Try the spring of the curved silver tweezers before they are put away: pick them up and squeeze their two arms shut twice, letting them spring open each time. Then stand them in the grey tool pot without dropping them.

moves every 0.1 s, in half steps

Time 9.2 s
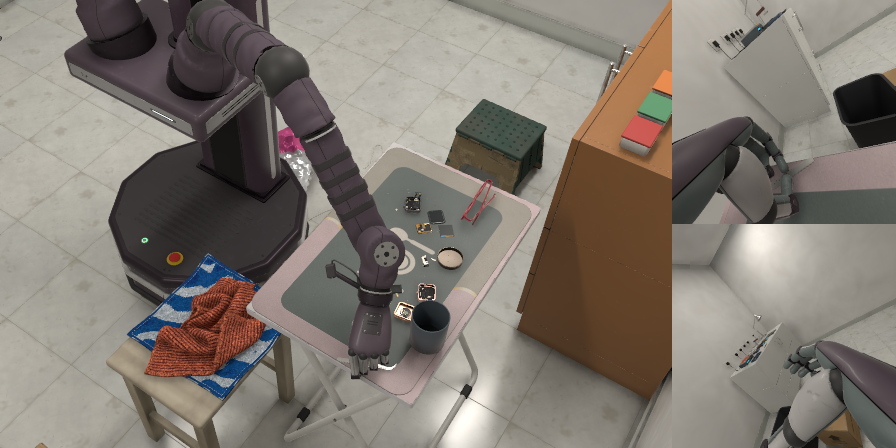C550 R322728546576525440438500422114t515476637i521609641m504609641r487610636l472611618e325664666 L511827431499600495519505598000t517469621i517450623m507464572r491466562l478466556e476721522

L479498519
L470498529500498500500
L457498539
L446498551
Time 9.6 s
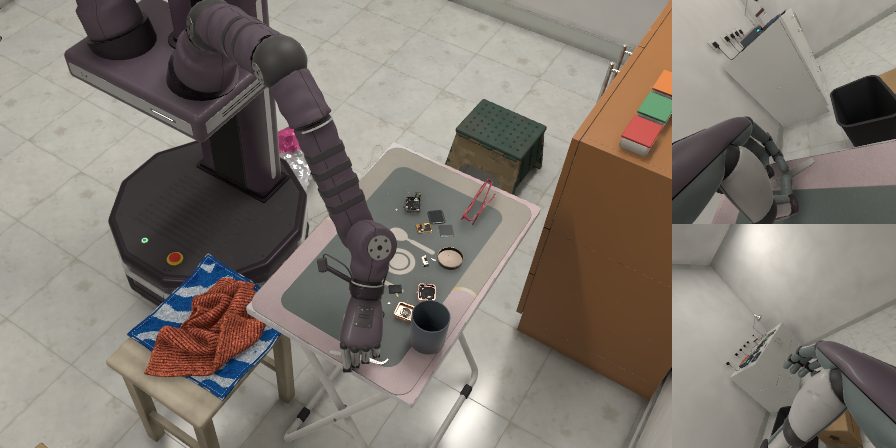C550 R322728546576525440438500422114t515476637i521609641m504609641r487610636l472611618e325664666 L506827436499600495518506598000t516469621i517450623m507464572r491466562l478466556e475716524

L439498554500498500500
L435498557
L435498557
L435498560502498499500
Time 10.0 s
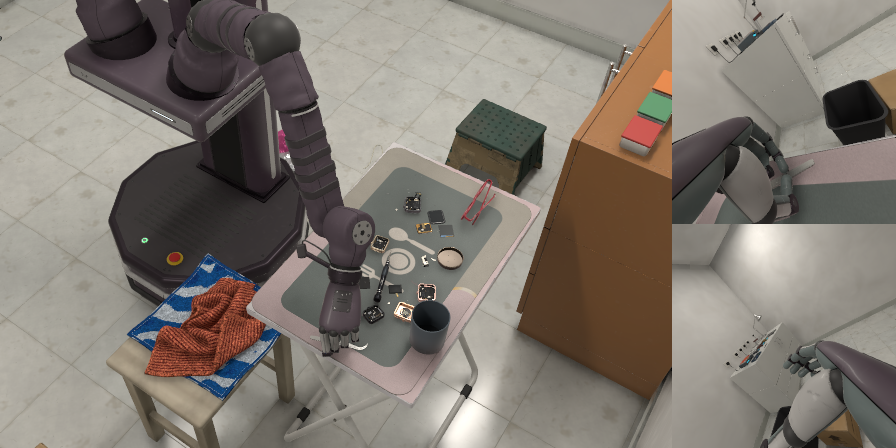C550 R322728546576525440438500422114t515476637i521609641m504609641r487610636l472611618e325664666 L497827444499600494517506598000t516469621i517450623m507464572r491466562l478466556e472707527

L435498560502496499500
L435500560
L437500559
L437498559500498500500
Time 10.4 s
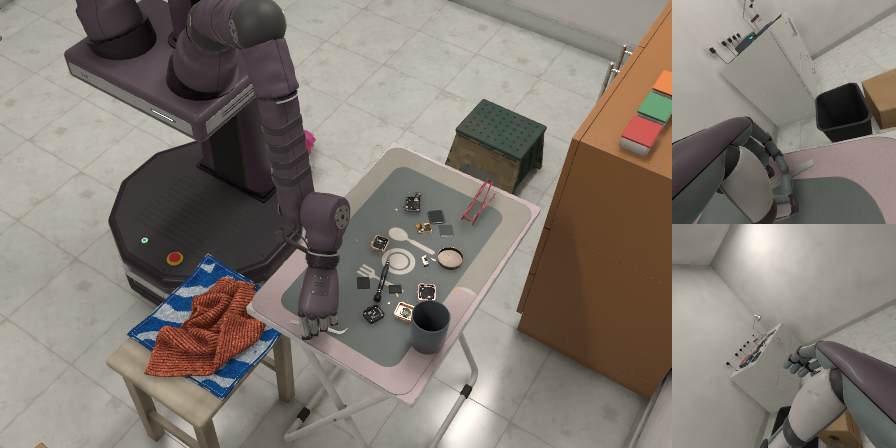C550 R322728546576525440438500422114t515476637i521609641m504609641r487610636l472611618e325664666 L486827454500600494516506599000t516469621i517450623m507464572r491466562l478466556e466699528

L435498560500498500500
L437498559500496500500
L437500559
L437500559
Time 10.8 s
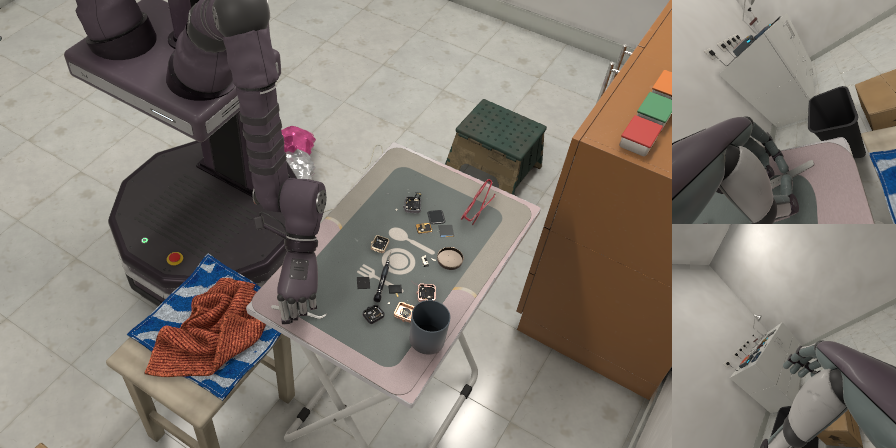C550 R322728546576525440438500422114t515476637i521609641m504609641r487610636l472611618e325664666 L476827463500600494514506599000t516469621i517450623m507464572r491466562l478466556e459694529

L437498559503498500500
L437500559503498500500
L445498549
L453500543500498500500
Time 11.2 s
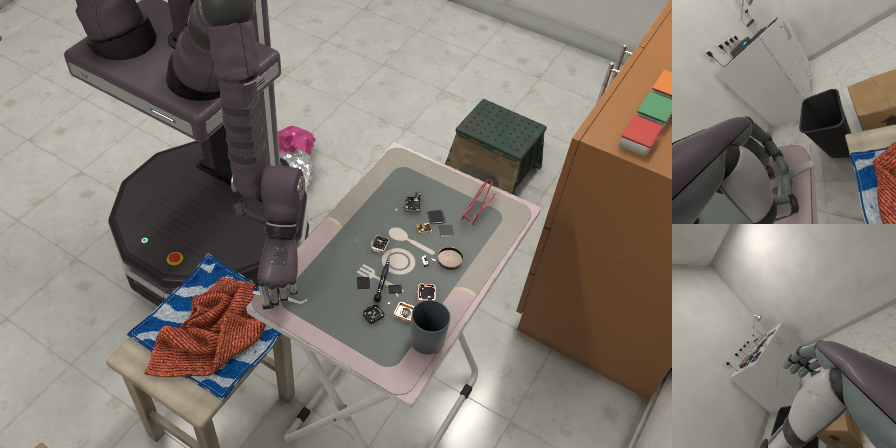C550 R322728546576525440438500422114t515476637i521609641m504609641r487610636l472611618e325664666 L466827471500600495513505599000t516469621i517450623m507464572r491466562l478466556e453690531

L467500532
L478500523
L487498513
hold
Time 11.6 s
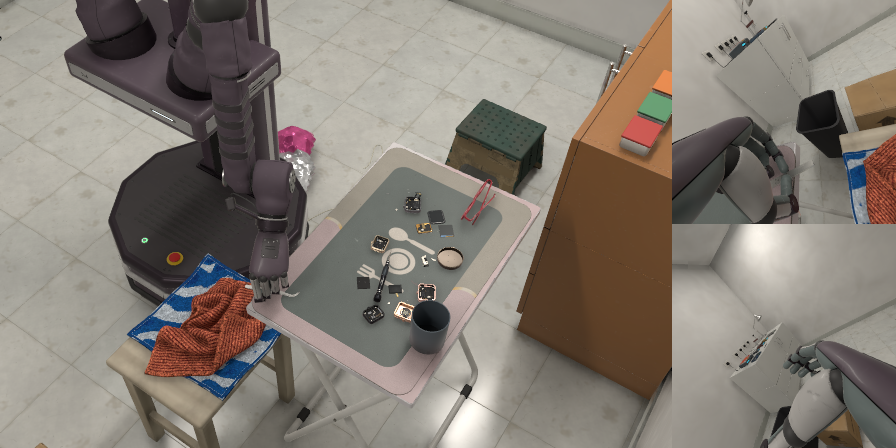C550 R322728546576525440438500422114t515476637i521609641m504609641r487610636l472611618e325664666 L463827475500600494512506599000t516469621i517450623m507464572r491466562l478466556e450688531

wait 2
Lt501499500
Li500501500
Lt500501500i500499500
Lt500503500i500496500
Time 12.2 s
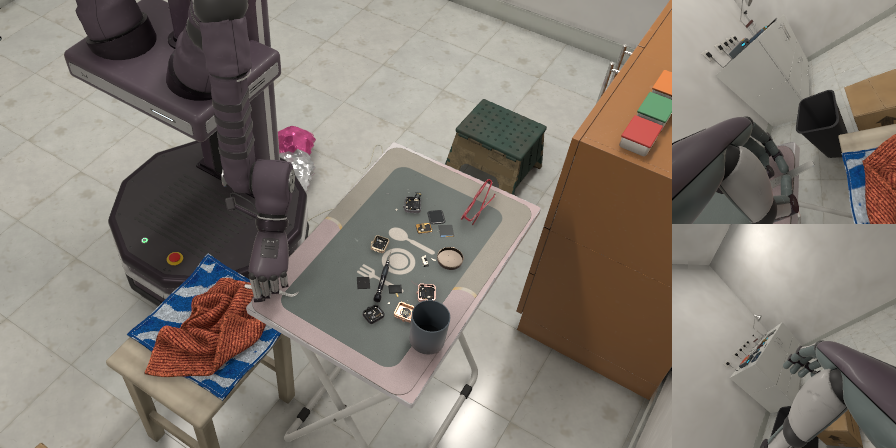C550 R322728546576525440438500422114t515476637i521609641m504609641r487610636l472611618e325664666 L463827475500600495512505599000t516469621i517450623m507464572r491466562l478466556e450688532

Lt499506502i499494500
Lt498517501i498483500m500500503r500501504l500501503
Lt499514501i498484500m500501506r500501506l500501505
Lt500512501m500501506r500501506l500501505
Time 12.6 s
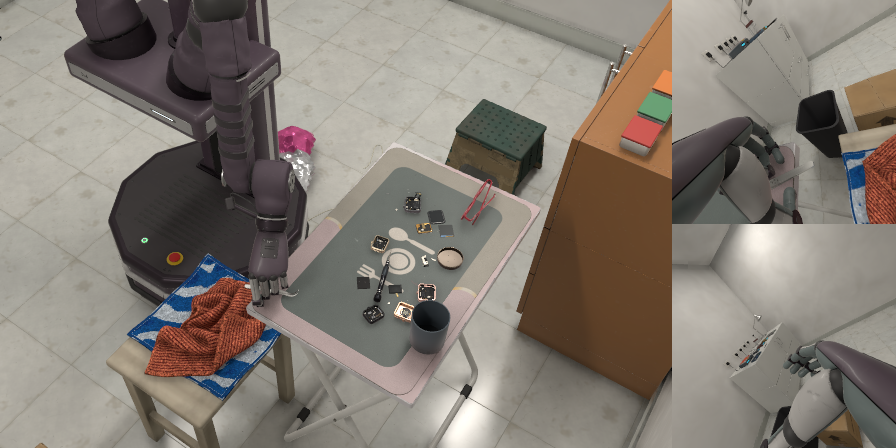C550 R322728546576525440438500422114t515476637i521609641m504609641r487610636l472611618e325664666 L463827475500600495512505599021t515485622i515432623m507465576r491467567l478468560e450688532

Lt500506499m499500504l500501503
Lr500500502l500501502
Lm500500501r500500501
Lm500500501
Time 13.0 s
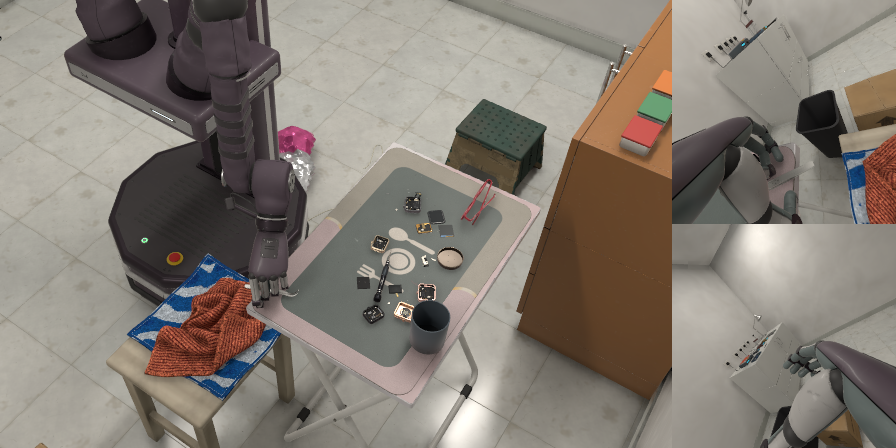C550 R322728546576525440438500422114t515476637i521609641m504609641r487610636l472611618e325664666 L463827475500600495512505599025t515487621i515431623m507465579r491468570l478469562e450688532

Lt501502499
Lt501501499
Lt502501499
Lt502500499
hold
L498492501
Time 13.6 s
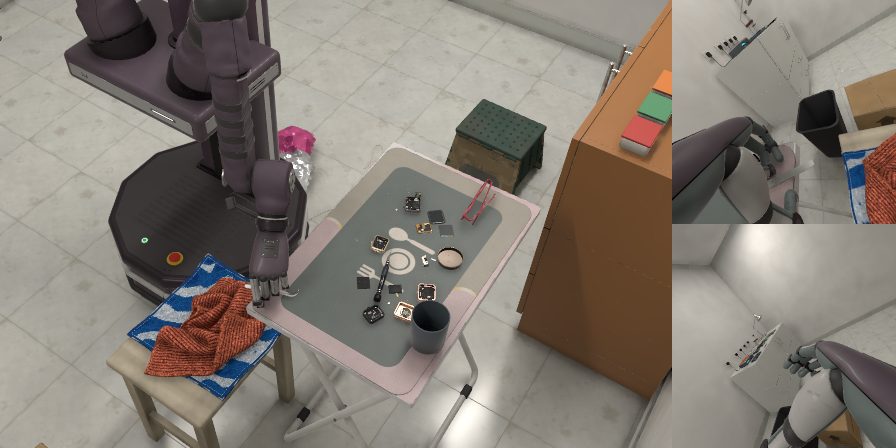C550 R322728546576525440438500422114t515476637i521609641m504609641r487610636l472611618e325664666 L463827475500600495512505599024t516487621i515431623m506465580r491468570l478469562e450688532

L498484501
L498466501t501500500
L501450502t499499500
L501440504
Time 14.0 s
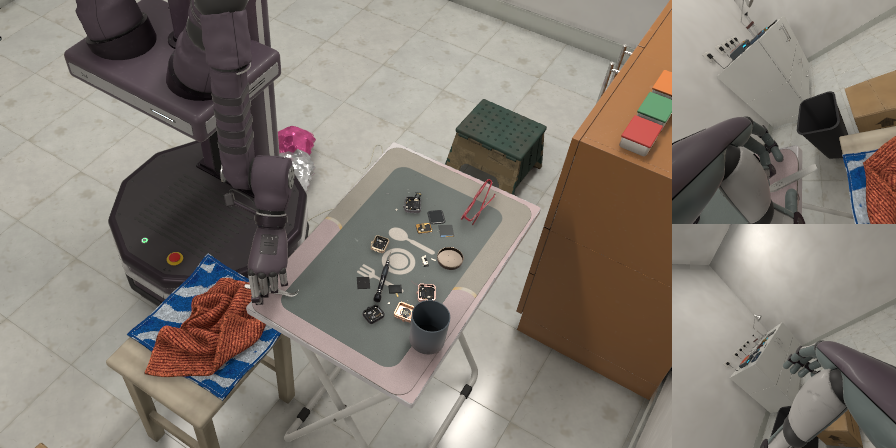C550 R322728546576525440438500422114t515476637i521609641m504609641r487610636l472611618e325664666 L462823475500600495512505599024t517486621i515431623m506465580r491468570l478469562e451685535

L501438504
L501448504t499500500
L500462503
L500478503
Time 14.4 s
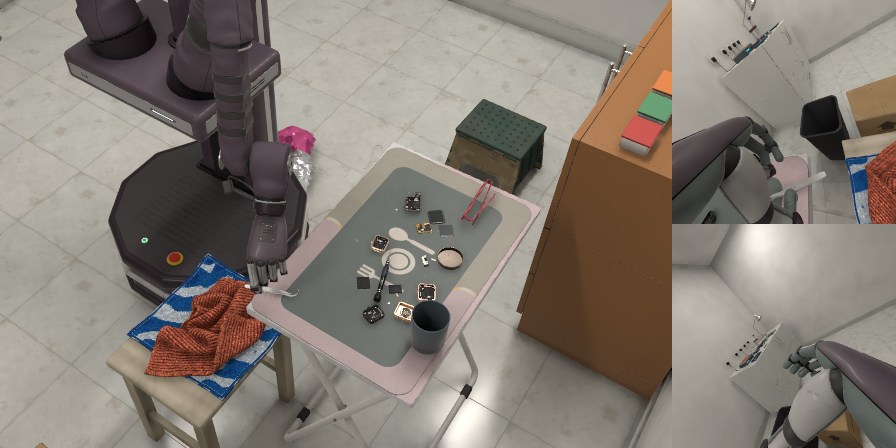C550 R322728546576525440438500422114t515476637i521609641m504609641r487610636l472611618e325664666 L463814475500600494512506599023t515486621i515431623m506465580r491468570l478469562e452679542

hold
hold
hold
hold
L501498502t501502505i499495505
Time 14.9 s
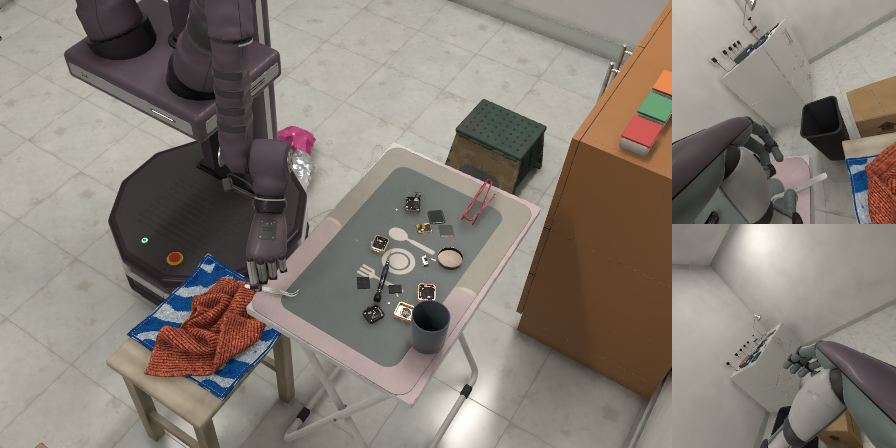C550 R322728546576525440438500422114t515476637i521609641m504609641r487610636l472611618e325664666 L463813475500600495512505599023t515486621i515430623m506465580r491468570l478469562e452678543

Lt504511513i499483512
Lt500524517i500470516
Lt500533510i501472510
Lt501526502i501481504
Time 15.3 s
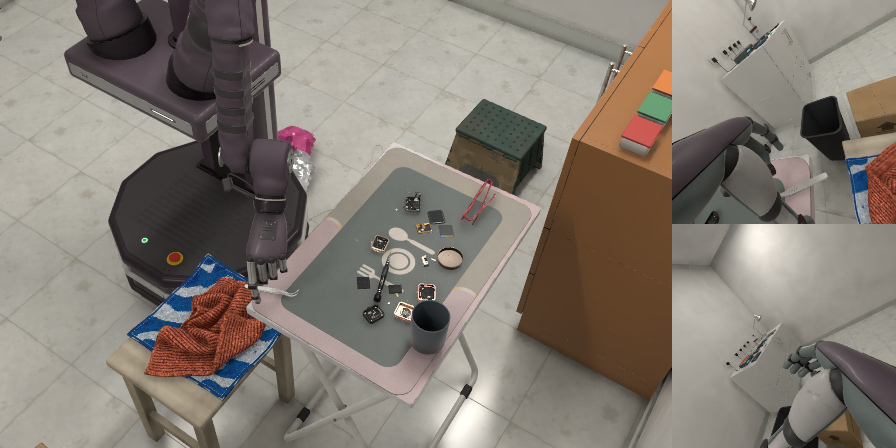C550 R322728546576525440438500422114t515476637i521609641m504609641r487610636l472611618e325664666 L463813475500600495512505599071t516517639i515397640m506465580r491468570l478469562e453678543

Lt499513498i501490500
Lt498504499
hold
hold
L497496505499504498500t500495502i500507501
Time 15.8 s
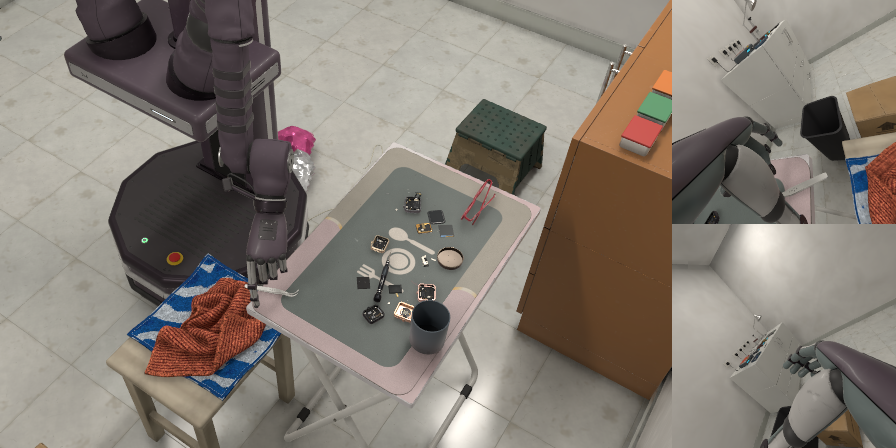C550 R322728546576525440438500422114t515476637i521609641m504609641r487610636l472611618e325664666 L463813475500600495512505599082t515524637i515391640m506465580r491468570l478469562e453678543

L492496509495510497500t500487502i500514500
L486496514488522489500t500487502
L481500518482536481500t500488500i500511500
L478502520477548475500t500489499i500513500
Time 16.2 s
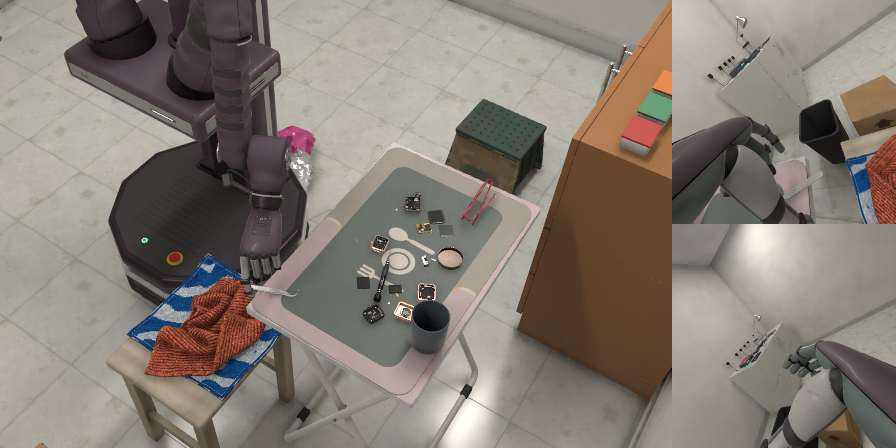C550 R322728546576525440438500422114t515476637i521609641m504609641r487610636l472611618e325664666 L461813477505599488526510596057t515508640i515407641m506465580r491468570l478469562e452678543

L478506523475556469500t500489500i500513500
L476510524476562463500t500488500i500512500
L475512523476562458500t500489500i500512500
L476512522479562455500t500491500i500512500
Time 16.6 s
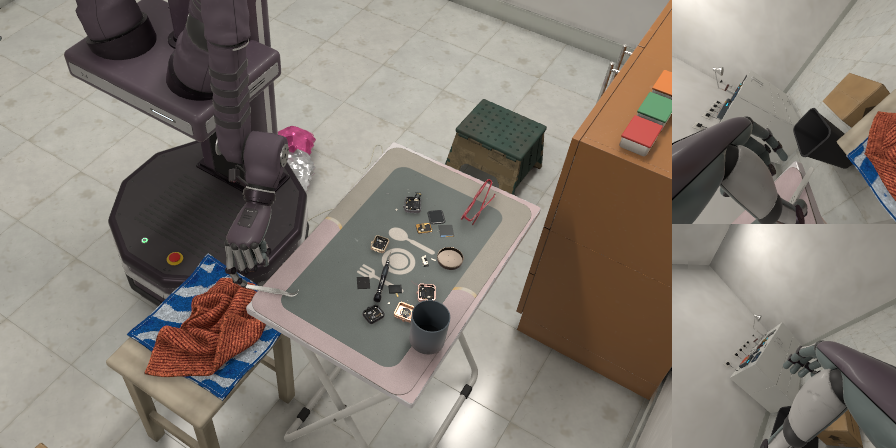C550 R322728546576525440438500422114t515476637i521609641m504609641r487610636l472611618e325664666 L458815479519594471558514580033t515493639i515425641m506465580r491468570l478469562e451679542

L478514520480560452500t500493500i500512500
L479514522483558450500t500495500i500512500
L479516522485556446500t500495500i500505500
L479516522488554443500t500494500i500505500e443512477
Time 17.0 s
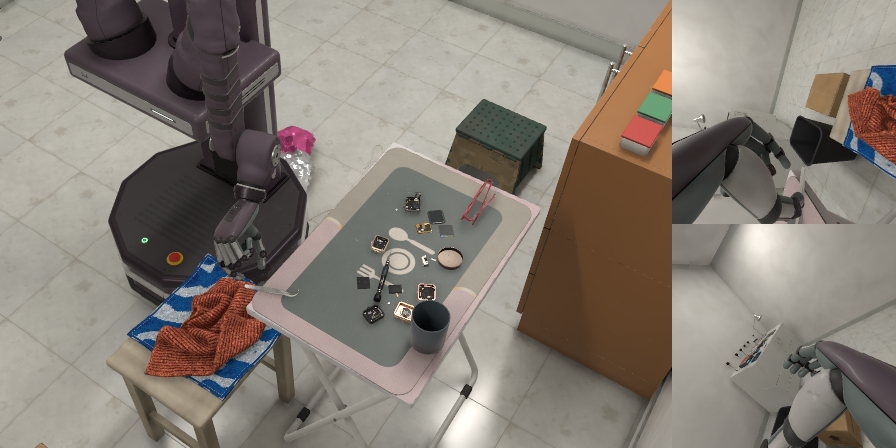C550 R322728546576525440438500422114t515476637i521609641m504609641r487610636l472611618e325664666 L455817482532583454583500556020t515486640i515437641m506465580r491468570l478469562e446680539

L482516519489552442500t500493500e432516475
L482518519492550439500t500501500i500502500e419518475
L483518517493548437500t500497499i500506498m500500498r500500498l500499498
L483518517495544433500t500495500i500501500m500500501r500500501l500499500
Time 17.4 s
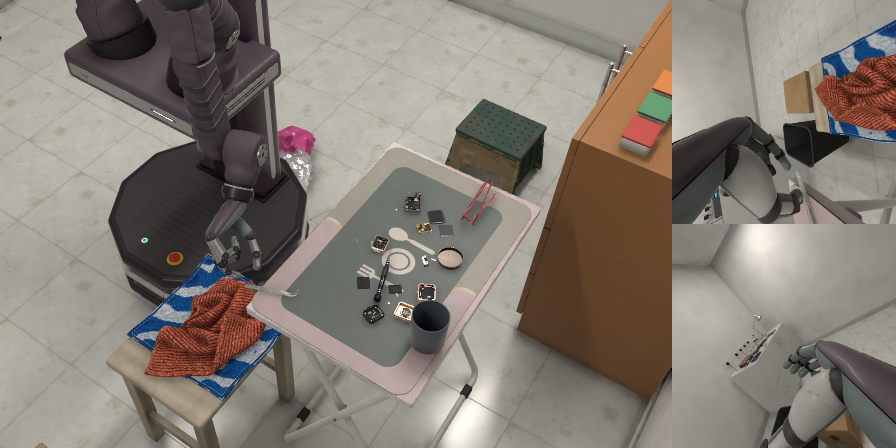C550 R322728546576525440438500422114t515476637i521609641m504609641r487610636l472611618e325665666 L452819484542568439591472532013t515481639i515442640m506465578r491468569l478468561e434683535

L484520515496540431500t500495500m500500501r500500501l500500501
L484520515498536430500t500500501i500499500
L486520514499534429500t500497500i500504499m500500498r500500498l500500499
L487518513501530425500t500498500i499500500m500500501r500501500l500501500
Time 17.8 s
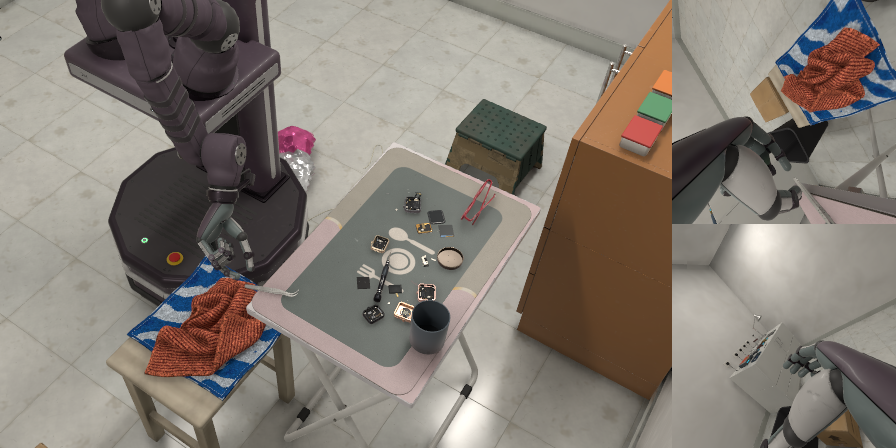C550 R322728546576525440438500422114t515476637i521609641m504609641r487610636l472611618e325665666 L450822485551549429578439514009t515477640i515442640m506465579r491468569l478468562e412690531

L486518511503528423500m500500501l500500501
L488518510501522422500i500498501r500500501l500500501
L489520509503518423500
L492520506503514423500
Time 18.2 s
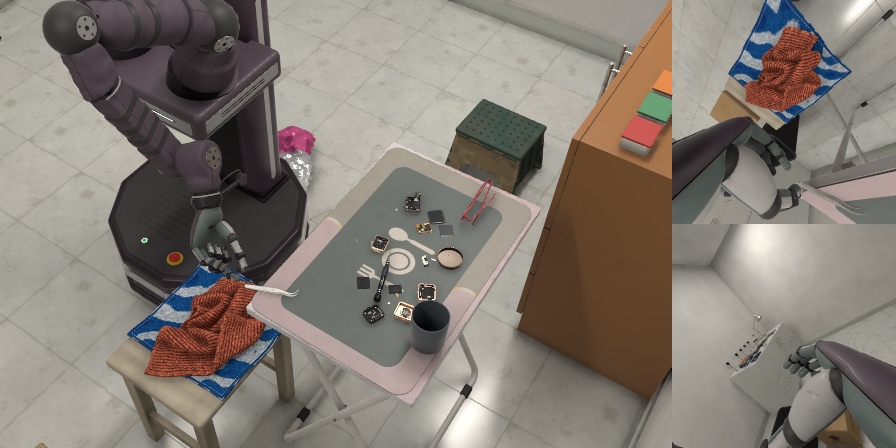C550 R322728546576525440438500422114t515476637i521609641m504609641r487610636l472611618e325665667 L449824486557526422547412504009t515476640i515439641m506465580r491468570l478468563e380707538

L493520503504510428500
L496518501505506432500
L500516497504504441500
L508512488504502453500
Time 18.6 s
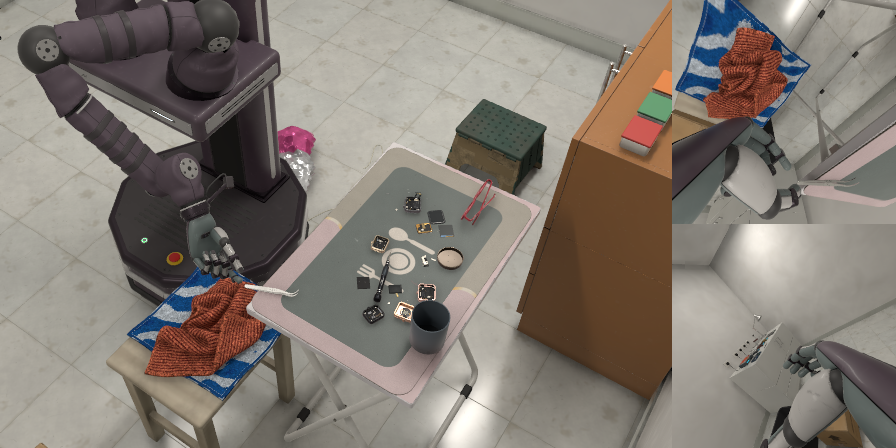C550 R322728546576525440438500422114t515476637i521609641m504609641r487610636l472611618e325665667 L448825486559506419511401501009t515476640i515439641m506465580r491468570l478468563e356733556

L517510479502500468500
L525506470502498480500
L529504466
L525500470
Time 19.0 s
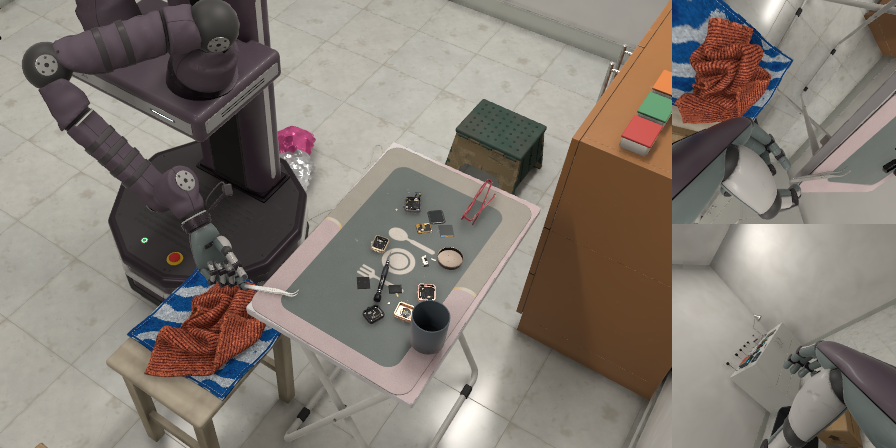C550 R322728546576525440438500422114t515476637i521609641m504609641r487610636l472611618e325665667 L452826481560500420500400500009t515476640i515439641m506465580r491468570l478468563e353747561

L518500478
L511498488
hold
hold
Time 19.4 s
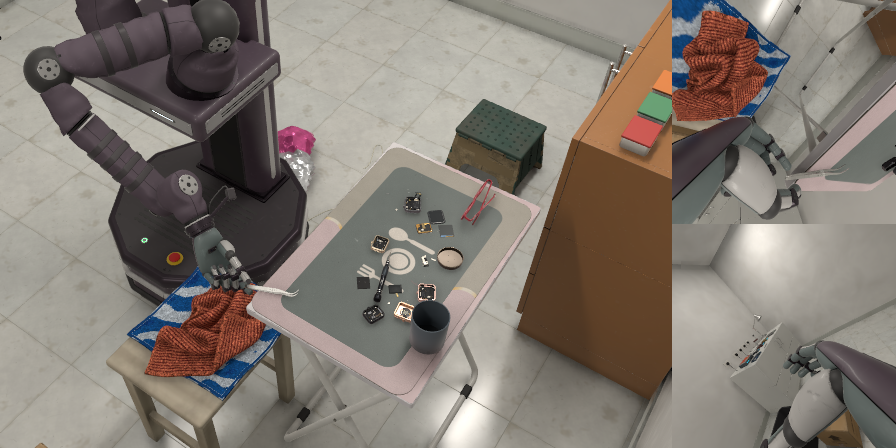C550 R322728546576525440438500422114t515476637i521609641m504609641r487610636l472611618e325665667 L453826479560500420500400500009t515476640i515439641m506465580r491468570l478468563e354747558

hold
hold
hold
L503502500
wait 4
L502500499t500495500i500506500
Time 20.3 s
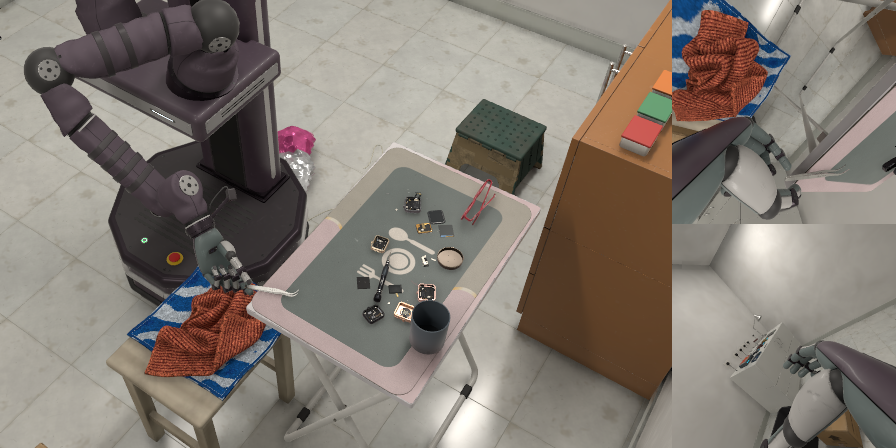C550 R322728546576525440438500422114t515476637i521609641m504609641r487610636l472611618e325665667 L454826479560500420500400500009t515476640i515439641m506465580r491468570l478468563e354748558

L503502497
Lt500495500i500506500
Lt500496500i500506499
Lt500496500i500506499
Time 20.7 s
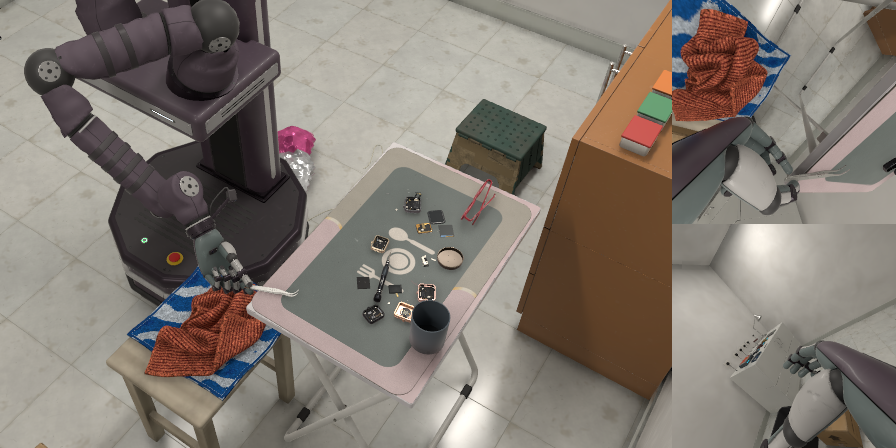C550 R322728546576525440438500422114t515476637i521609641m504609641r487610636l472611618e325665667 L454827478560500420500400500000t515470640i515447641m506465580r491468570l478468563e354748557

Lt500496500i500506500
Lt500495500i500504500
Lt500495500i500504500
Lt500497499i500503498m500500499r500500499l500500499
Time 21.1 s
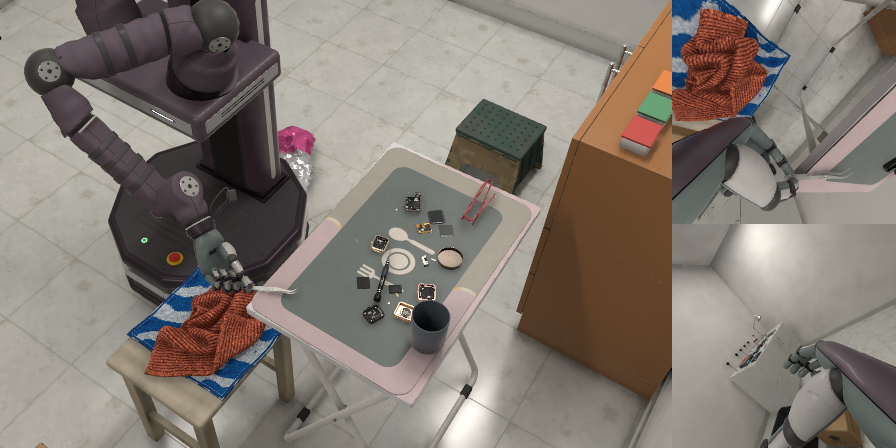C550 R322728546576525440438500422114t515476637i521609641m504609641r487610636l472611618e325665667 L454827478560500420500400500000t515466640i515451641m506465580r491468570l478468563e354748557

Li500504497m500500496r500499497l500500497
Lt500495498i501507497r500500496
Lt500494499i500505499m500500496r500500496l500500497
Lm500500496r500499497l500499497
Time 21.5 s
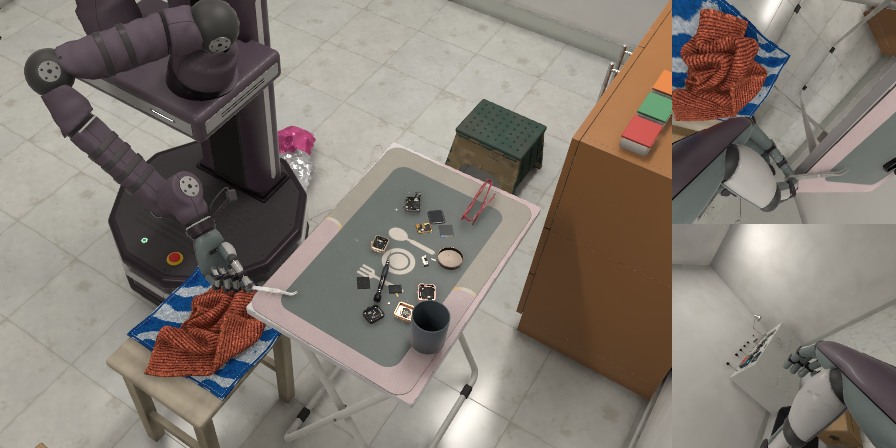C550 R322728546576525440438500422114t515476637i521609641m504609641r487610636l472611618e325665667 L454827478560500420500400500000t515467640i515453641m507465576r491468566l478468560e354748557

hold
hold
L500492500
L500486500
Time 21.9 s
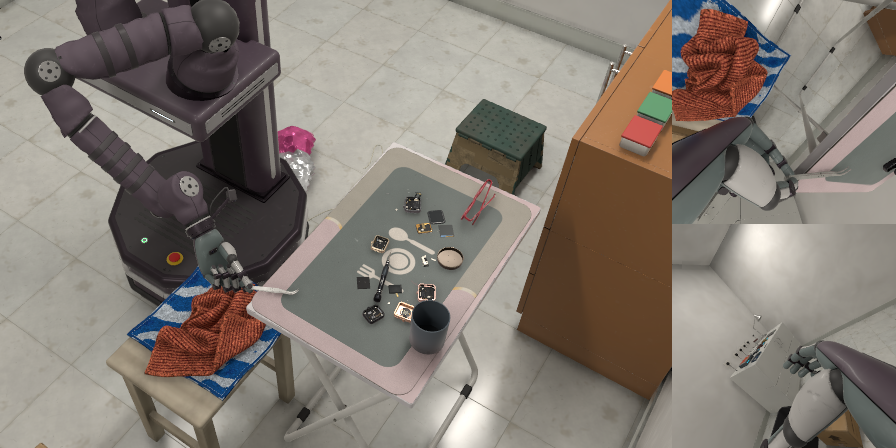C550 R322728546576525440438500422114t515476637i521609641m504609641r487610636l472611618e325665667 L454826478560500420500400500000t515466640i515453641m507464574r491466564l478467558e354748557

L501474502
L501466502e502464499
L501458502e501458502
L501456502e504454499
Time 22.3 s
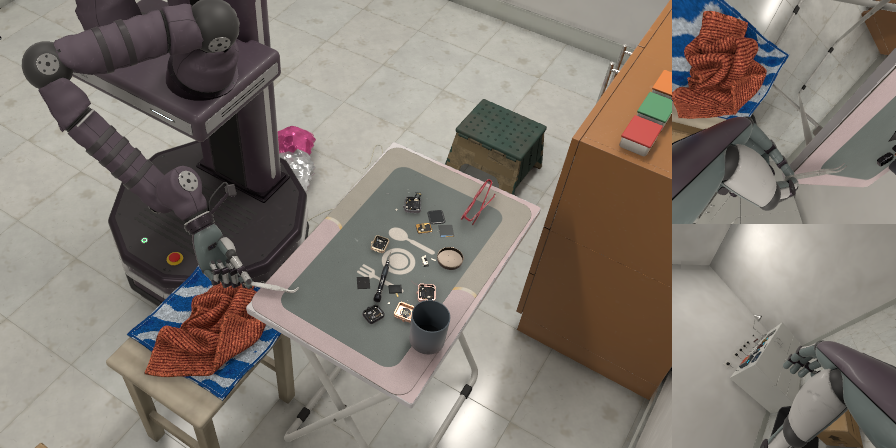C550 R322728546576525440438500422114t515476637i521609641m504609641r487610636l472611618e325664666 L454822478560500420500400500000t515466640i515453641m507464574r491466564l478467558e354743557

R501500502 L503468500
L503480500
hold
hold
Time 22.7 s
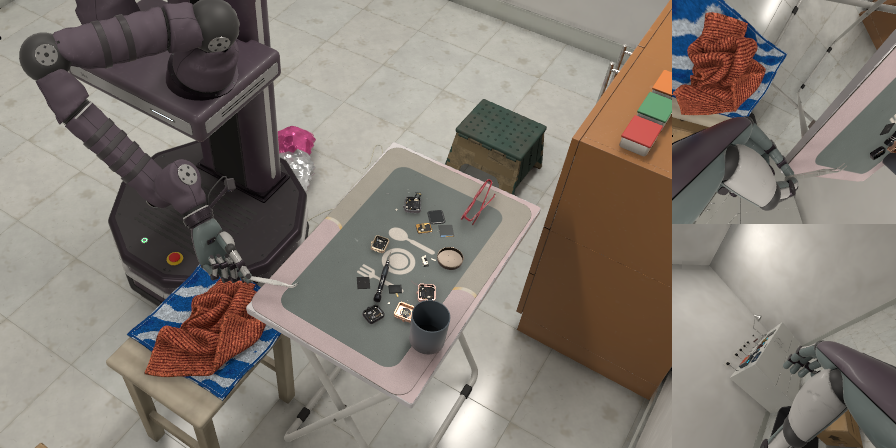C550 R321728546576525440438500422114t515476637i521609641m504609641r487610636l472611618e325664666 L454818478560500420500400500000t515466640i515453641m507464574r491466564l478467558e355738557

hold
L501490502496498501500
L503478500495498504500
L506454498491494508500
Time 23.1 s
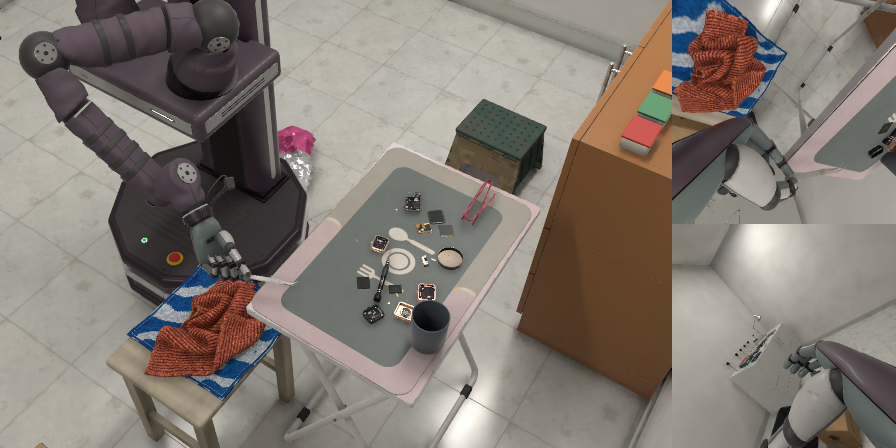C550 R321728546576525440438500422114t515476637i521609641m504609641r487610636l472611618e325664666 L454816478560499420501400501000t515466640i515453641m507464574r491466564l478467558e355738558

L511430494486488514500
L521410488478476520500
L532398482474464528500
L545400476471454534500
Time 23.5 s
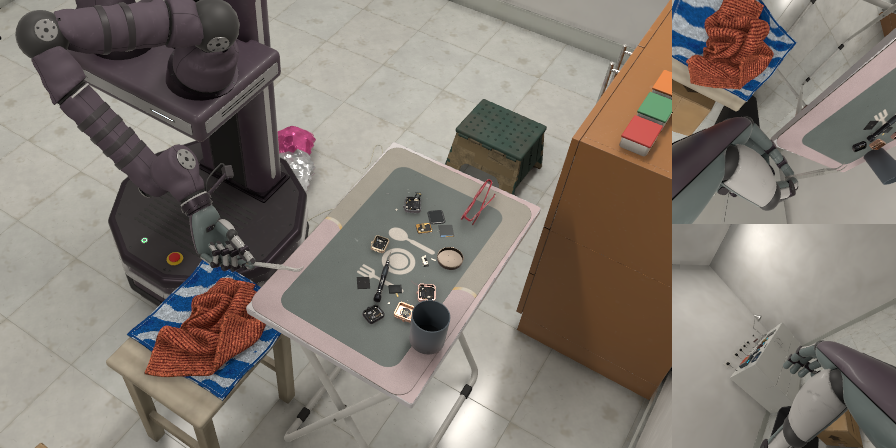C550 R321728546576525440438500422114t515476637i521609641m504609641r487610636l472611618e325664666 L458802477571498429511402514000t515466640i515453641m507464574r491466564l478467558e357725557

L556406473470450539500
L563416470471448544500
L566424467471450547500
L571432466470450549500
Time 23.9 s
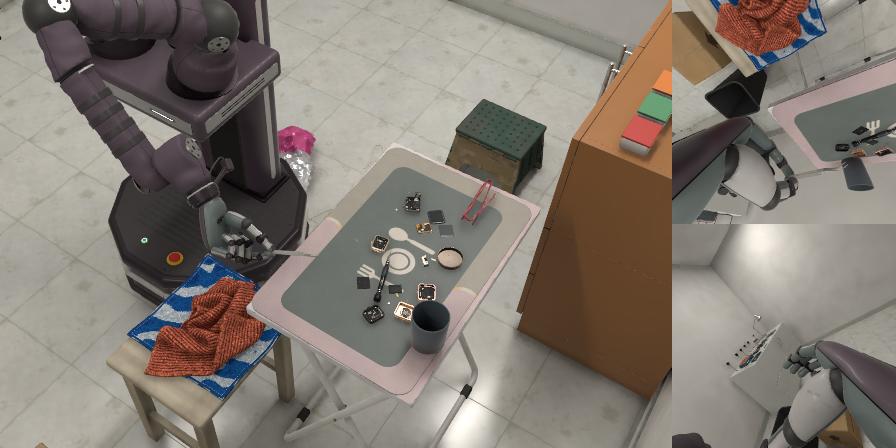C550 R321728546576525440438500422114t515476637i521609641m504609641r487610636l472611618e325664666 L468789473587508452528410534000t515466640i515453641m507464574r491466564l478467558e367709552

L572438465472452551500
L578442466473454553500
L579444465473458555500
L586448464473460555500
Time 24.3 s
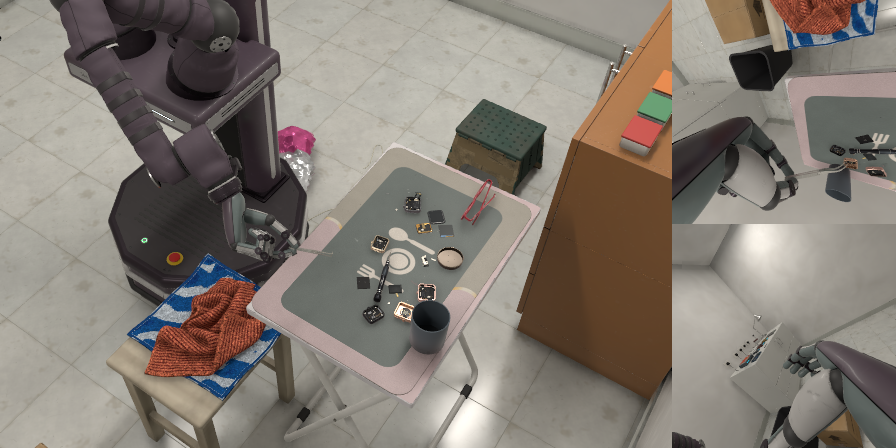C550 R322728546576525440438500422114t515476637i521609641m504609641r487610636l472611618e325664666 L480781468591529472541428556000t515466640i515453641m507464574r491466564l478467558e384693546

L594450463473462555500
L602452461473464555500
L610454461471468557500e681434496
L617458460469472558500
